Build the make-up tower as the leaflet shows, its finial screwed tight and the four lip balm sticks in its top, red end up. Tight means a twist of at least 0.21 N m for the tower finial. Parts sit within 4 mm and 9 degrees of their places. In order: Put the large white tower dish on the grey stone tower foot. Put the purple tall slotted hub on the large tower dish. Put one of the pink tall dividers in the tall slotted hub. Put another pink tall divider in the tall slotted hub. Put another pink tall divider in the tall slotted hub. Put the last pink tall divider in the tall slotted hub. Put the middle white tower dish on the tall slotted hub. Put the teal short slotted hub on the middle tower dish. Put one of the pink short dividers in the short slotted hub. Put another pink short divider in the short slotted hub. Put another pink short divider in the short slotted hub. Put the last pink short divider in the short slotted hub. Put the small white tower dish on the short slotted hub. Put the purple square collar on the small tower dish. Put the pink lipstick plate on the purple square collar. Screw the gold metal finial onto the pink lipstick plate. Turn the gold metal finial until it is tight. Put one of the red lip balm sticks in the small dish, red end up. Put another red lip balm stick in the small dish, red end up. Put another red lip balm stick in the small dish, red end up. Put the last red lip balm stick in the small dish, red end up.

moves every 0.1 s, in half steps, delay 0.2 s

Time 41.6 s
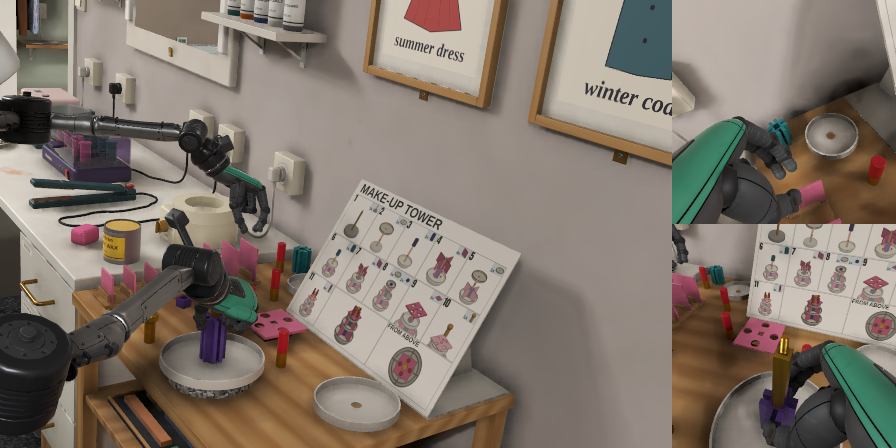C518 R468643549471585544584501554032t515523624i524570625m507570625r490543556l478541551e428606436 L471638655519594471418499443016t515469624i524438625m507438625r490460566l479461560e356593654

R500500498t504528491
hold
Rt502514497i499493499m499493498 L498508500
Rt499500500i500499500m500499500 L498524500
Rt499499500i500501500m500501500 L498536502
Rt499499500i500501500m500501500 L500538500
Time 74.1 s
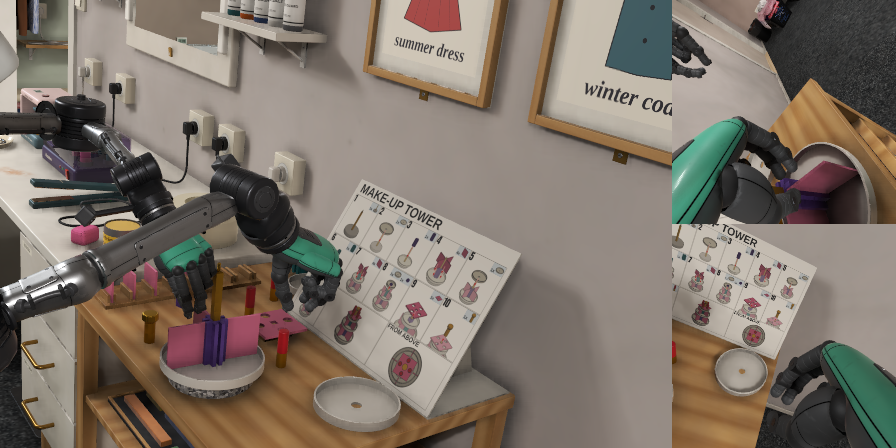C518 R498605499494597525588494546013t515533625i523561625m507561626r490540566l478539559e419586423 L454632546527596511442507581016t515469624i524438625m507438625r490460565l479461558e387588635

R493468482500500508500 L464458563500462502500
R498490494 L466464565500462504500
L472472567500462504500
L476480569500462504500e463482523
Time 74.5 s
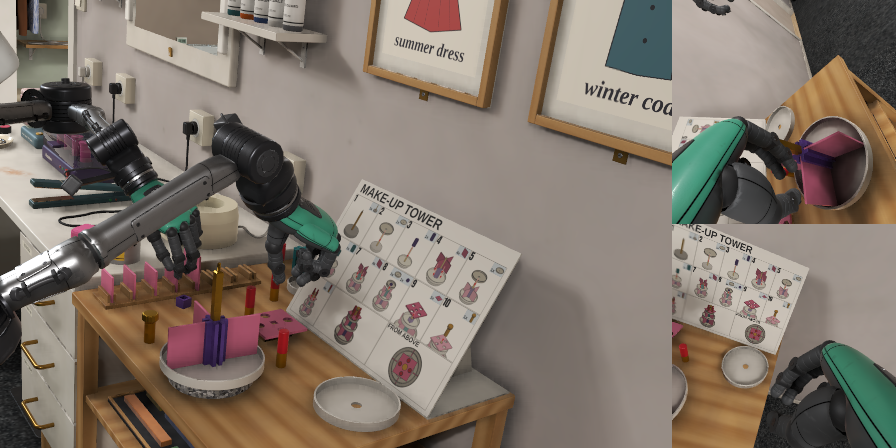C518 R495595493486596526589500546013t515533625i523561625m507561626r490540566l478539559e419585423 L446623560523596517422508562016t515469624i524438625m507438625r490459566l478461559e379582642

L482490571500462504500e463488523
L488498574500462502500e465496519
L494508576500462502500e465502519
R500498500 L500516578500462504500e468506517
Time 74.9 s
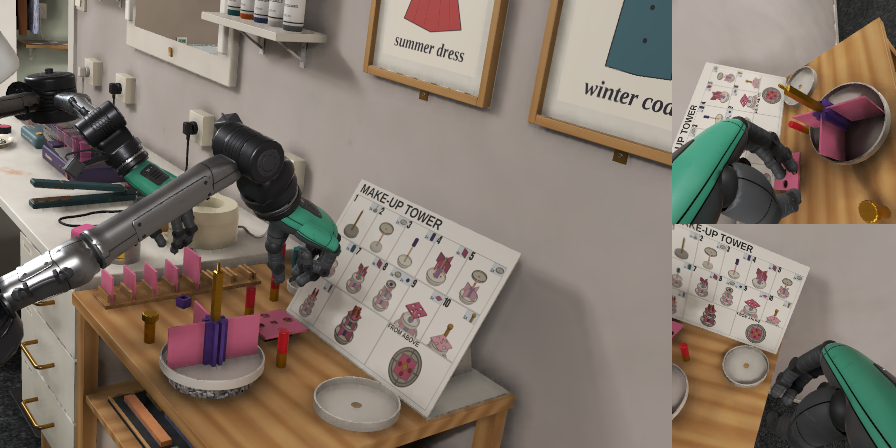C518 R495595493486596526589500546013t515533625i523561625m507561626r490540566l478539559e419585423 L441620575515597521408506538016t515469624i524438625m507438625r490459566l478461559e371579648

L502524580500462504500e470504513
L504528580500462502500e474510511
L506526580500462502500e476510511
L504528582500462504500
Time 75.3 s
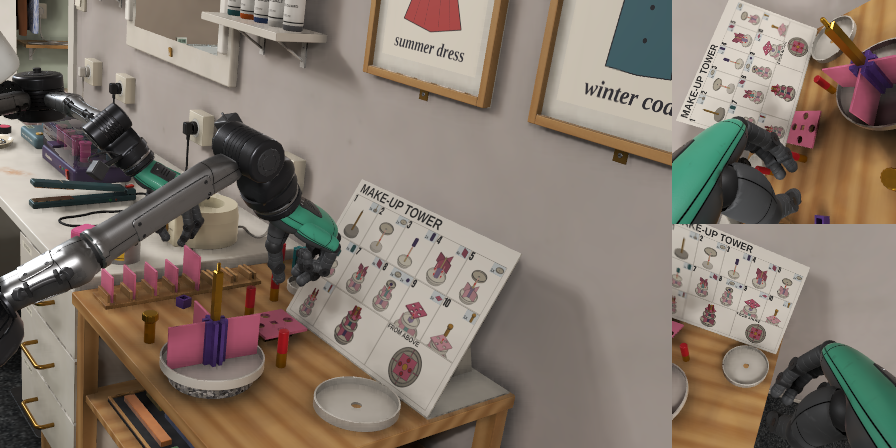C518 R495595493486596526589500546013t515533625i523561625m507561626r490540566l478539559e419585423 L441624592507597524401504511016t515469624i524438625m507438625r490459566l478461559e364580652

L506526582500464502500
L504526582500464502500
L504526582500462502500
L506526582500462502500
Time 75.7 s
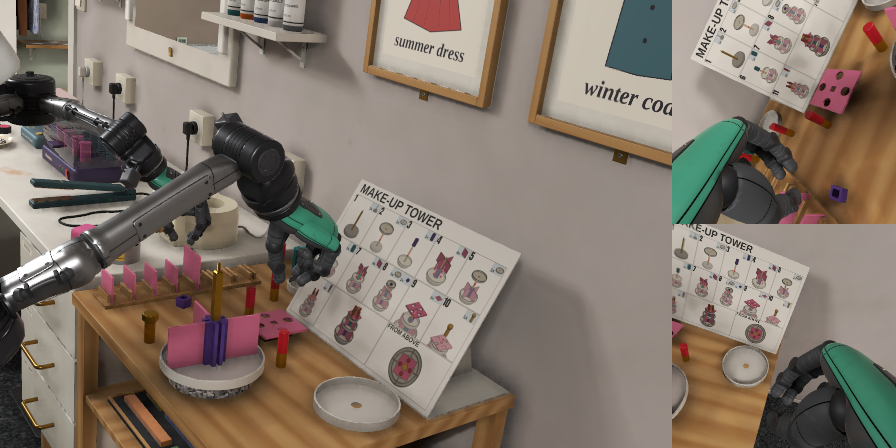C518 R495595493486596526589500546013t515533625i523561625m507561626r490540566l478539559e419585423 L442630609498597524401502483016t515469624i524438625m507438625r490459566l478461559e358583654

L506528580500462502500e494504502
L506526580500464502500e496502500
L504522568502468502500e500504500
L502516552502476500500
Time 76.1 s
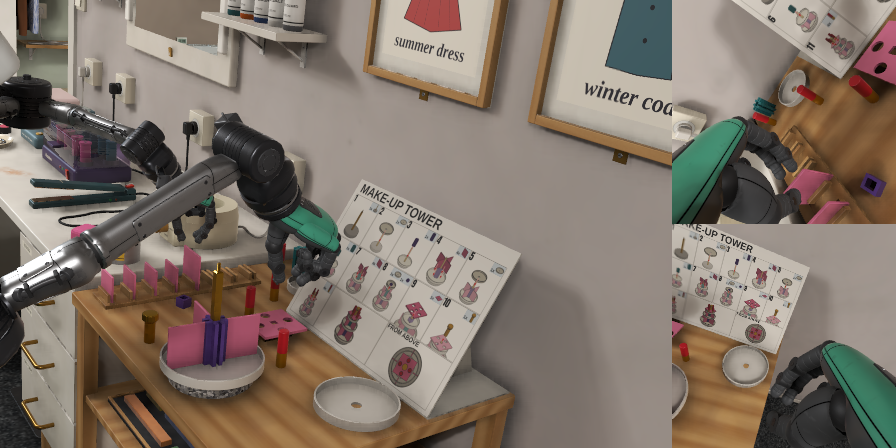C518 R495595493486596526589500546013t515533625i523561625m507561626r490540566l478539559e419585423 L444636627490597521410500456016t515469624i524438625m507438625r490459566l478461559e356585655

L501510528500486500500
hold
L500498500
hold
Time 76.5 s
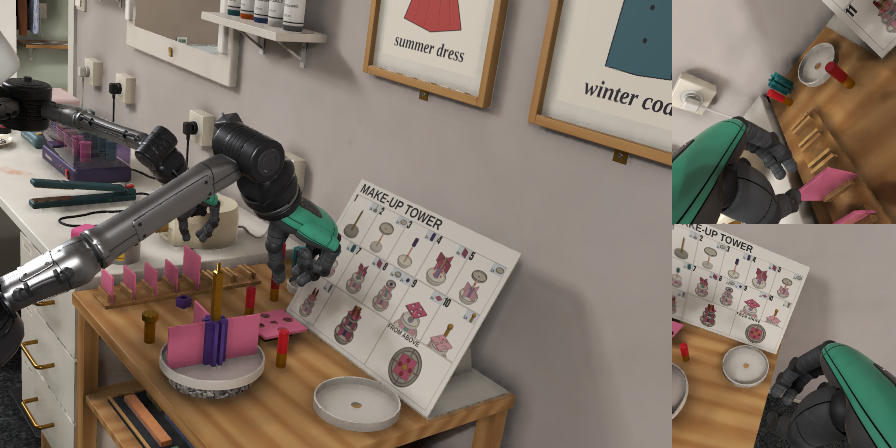C518 R495595493486596526589500546013t515533625i523561625m507561626r490540566l478539559e419585423 L444639636486597519418499443016t515469624i524438625m507438625r490459566l478461559e356586655

hold
L500500500
L500508500
L498524500
L498534500
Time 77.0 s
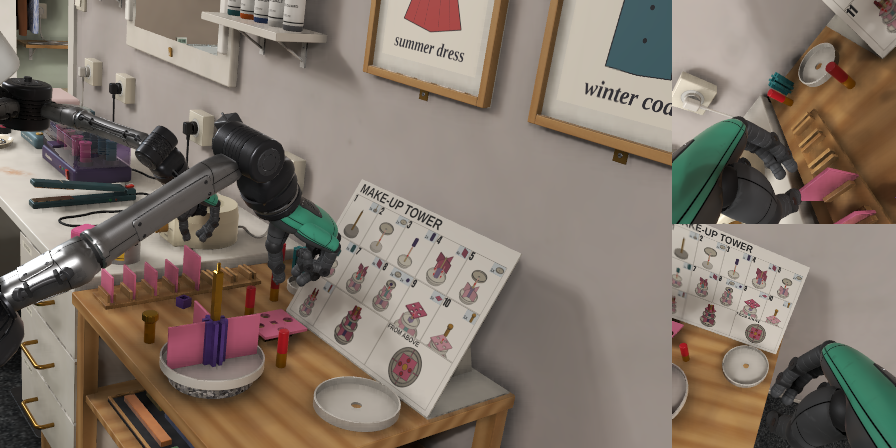C518 R495595493486596526589500546013t515533625i523561625m507561626r490540566l478539559e419585423 L444639636486597520418500443016t515469624i524438625m507438625r490459566l478461559e356586655

L498534500
L500532500
L500530500
L498522500
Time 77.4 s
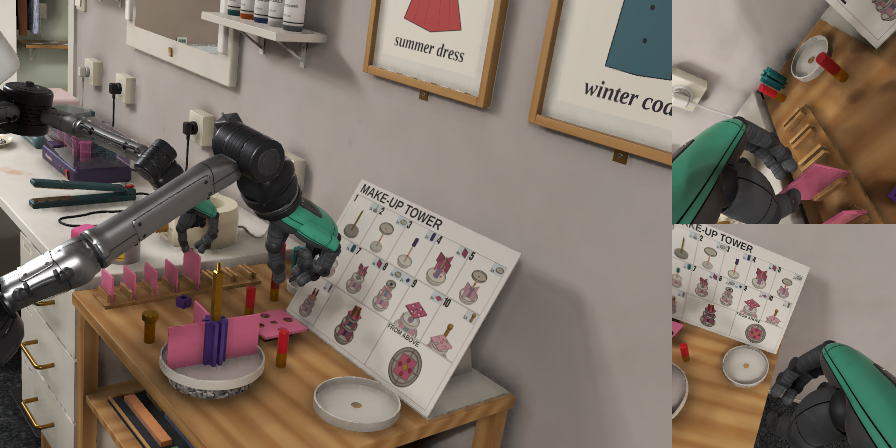C518 R495595493486596526589500546013t515533625i523561625m507561626r490540566l478539559e419585423 L444645636486597520418500443016t515469624i524438625m507438625r490459566l478461559e356588654

L500510500
hold
hold
hold
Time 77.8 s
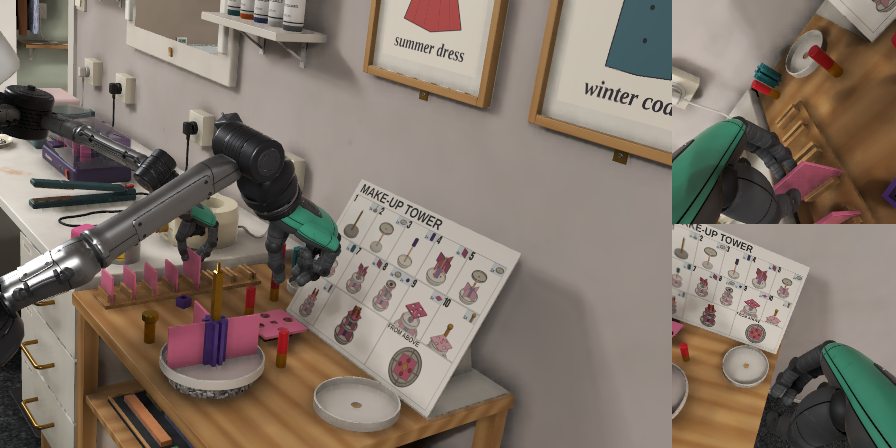C518 R495595493486596526589500546013t515533625i523561625m507561626r490540566l478539559e419585423 L444649636486597520418500443016t515469624i524438625m507438625r490459566l478461559e356590654

Lt500496500i500505500m500504500
hold
Li500505500m500505500
Lt500497500i500505500m500505500
Lt500497500i500505500m500505500
Lt500497500i499506500m500505500
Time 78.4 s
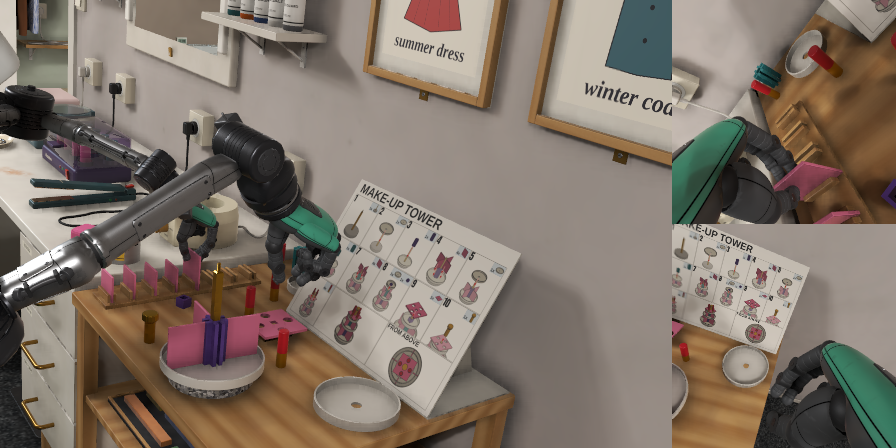C518 R495595493486596526589500546013t515533625i523561625m507561626r490540566l478539559e419585423 L444649636486597520418500443008t515465624i524443625m507442625r490459566l478461559e356590654

Lt500497500m500505500
Lt501497499i499502499m499501499r500500499
Lt501490496i499504497m499503497r500500497l501500498
Lt502483493i498507496m499505496
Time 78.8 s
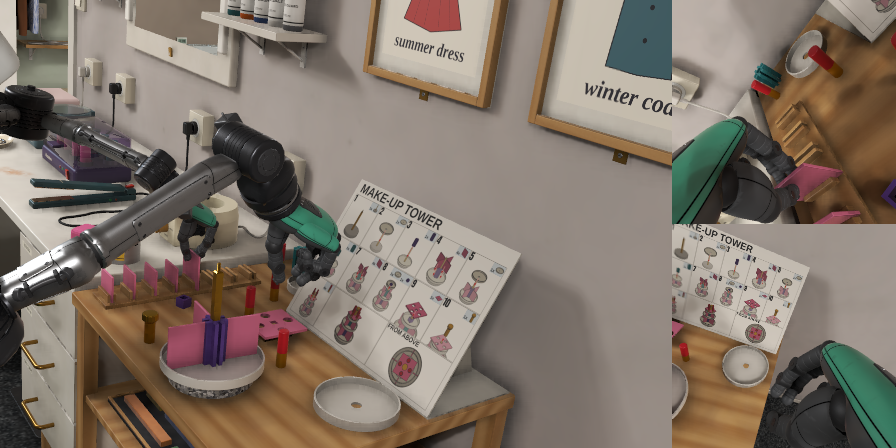C518 R495595493486596526589500546013t515533625i523561625m507561626r490540566l478539559e419585423 L444649636486597520418500443002t515464624i524447626m507447626r490459566l478461559e356590654

L500486498r500500497l501500497
L500462498t502486495i498508497m500506497r500500497
L512450484l501500498e516478496
L531454459502502500500r500500497l500500498
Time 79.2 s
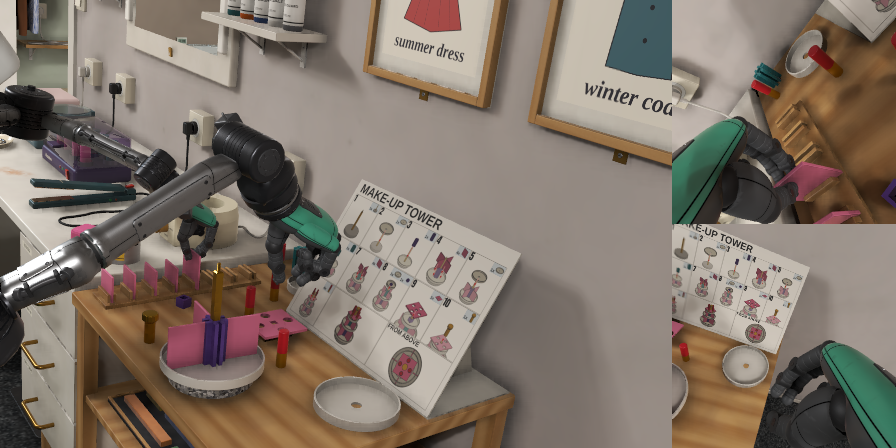C518 R495595493486596526589500546013t515533625i523561625m507561626r490540566l478539559e419585423 L444649636486597520418500443000t515461623i524447625m506447624r490460563l479461557e356590654

L550464434l500500498
L560470422500502500500
L564472418t501486495r500499497l500499498e585490455
L564470416502502498500e584486447
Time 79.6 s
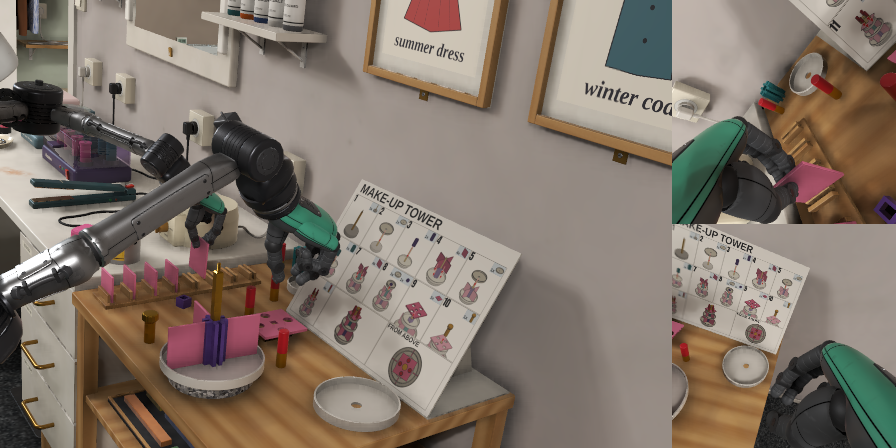C518 R495595493486596526589500546013t515533625i523561625m507561626r490540566l478539559e419585423 L450639628486597520417500444000t515461623i524448625m507447624r490460560l479461554e364586651

L564470416e578488442
L564470416r500499498l500499498e574488436
L562470416500502498500e568488432
L562472416e564490426
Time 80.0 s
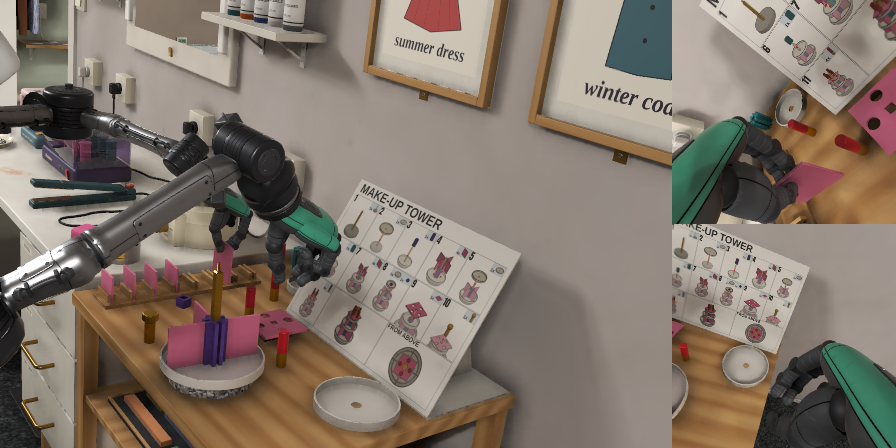C518 R495595493486596526589500546013t515533625i523561625m507561626r490540566l478539559e419585423 L464633610487597521417501445000t515461623i524448625m507447624r490459558l479460553e382584640

L562470416502502496500r499498499l500499500e560488420
L559472414e553486414
L551474410500504498500e547488411
L541476405500504498500e537488411
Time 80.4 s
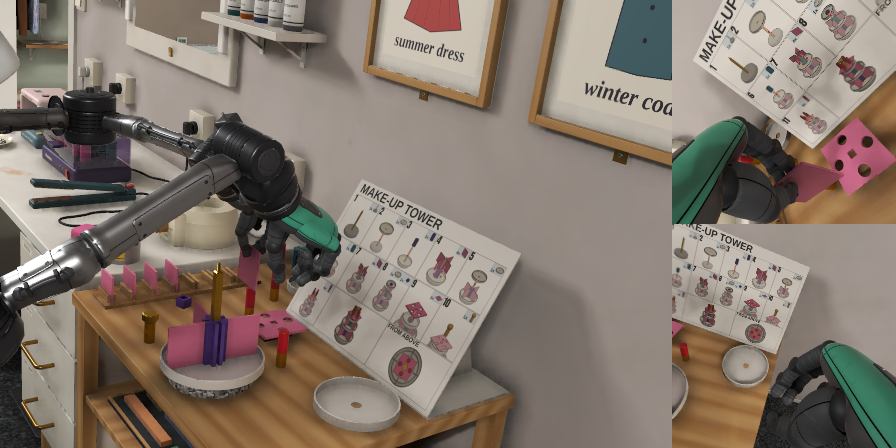C518 R495595493486596526589500546013t515533625i523561625m507561626r490540566l478539559e419585423 L477627592488597522416501446000t515461623i524448625m507447624r490458556l478459551e396582624

L523480399502502496500
L503486396502502496500
L485490394
L469494397500502498500
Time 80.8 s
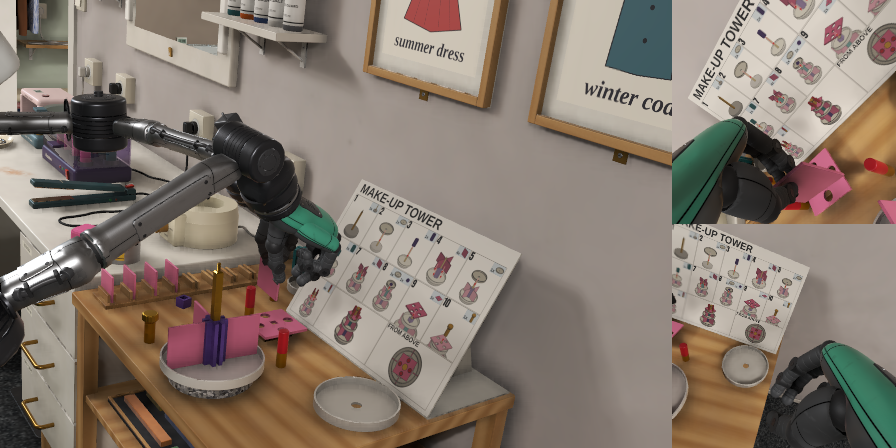C518 R495595493486596526589500546013t515533625i523561625m507561626r490540566l478539559e419585423 L486623572489597522415502447000t515461623i524448625m507447624r490457556l478458551e405579604

L459496399500502498500e506492448
L457498403502502498500e502478446
L458504423502502498500e501482460
L463514459e500496488
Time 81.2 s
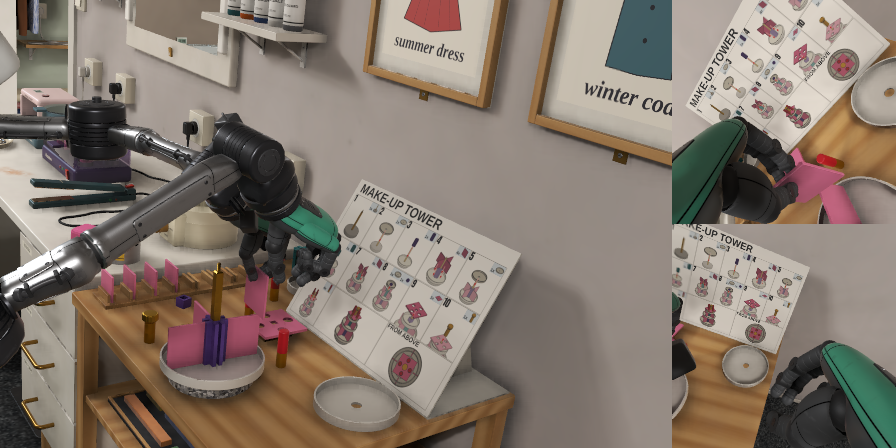C518 R495595493486596526589500546013t515533625i523561625m507561626r490540566l478539559e419585423 L480621550491597523415504448000t515461623i524448625m507447624r490457556l478458551e407579591

L474516487
L488508500
hold
hold
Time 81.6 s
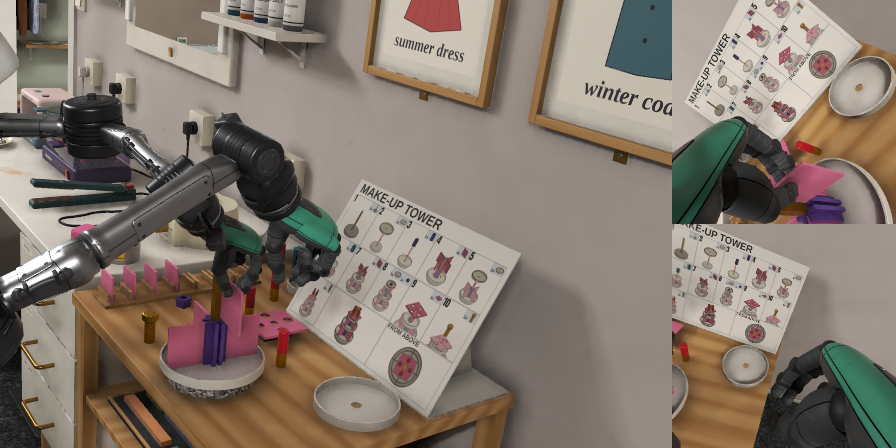C518 R495595493486596526589500546013t515533625i523561625m507561626r490540566l478539559e419585423 L472623539492597524414505449000t515461623i524448625m507447624r490457556l478458551e407577586

hold
hold
L502500502500494500500
L504502502500490500500
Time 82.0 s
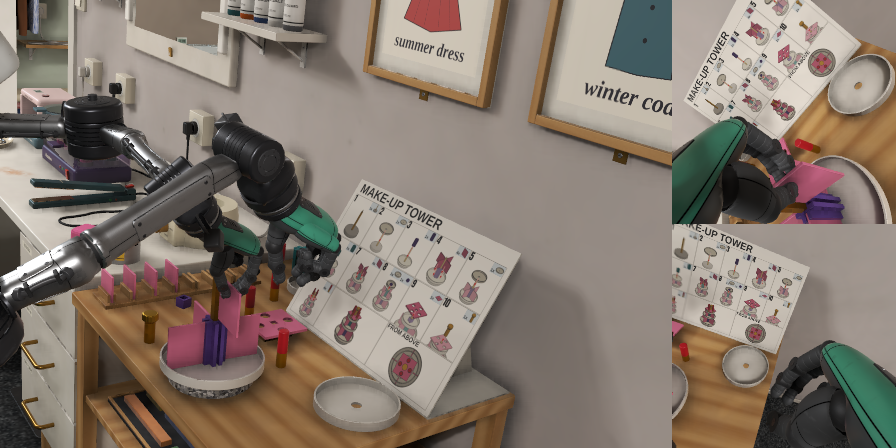C518 R495595493486596526589500546013t515533625i523561625m507561626r490540566l478539559e419585423 L472624539492597524414505449000t515461623i524448625m507447624r490457556l478458551e407577587

L502506502500492500500
L500510502
L500514500
L500518500
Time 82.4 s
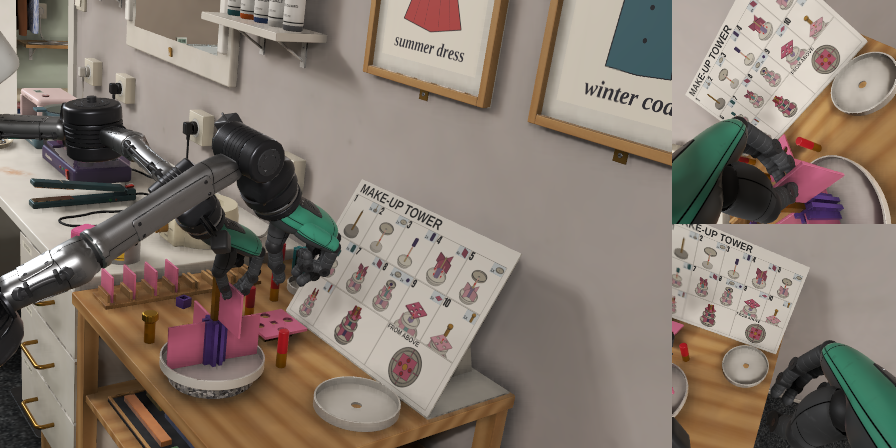C518 R495595493486596526589500546013t515533625i523561625m507561626r490540566l478539559e419585423 L472624539490597523417505445000t515461623i524448625m507447624r490457556l478458551e407578585

hold
L498504500
hold
hold
